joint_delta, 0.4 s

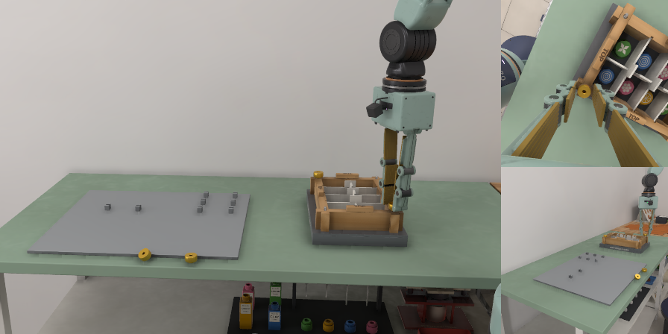R joints 21 12 143 1 25 101, 421 -145 109, 0 1 -100, 85 -53 -1, 34. Torso joints 22. Base. Camera -93 950 530, 62 -73 -29, -76 -65 0

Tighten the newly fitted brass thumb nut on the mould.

R499501500496500122500
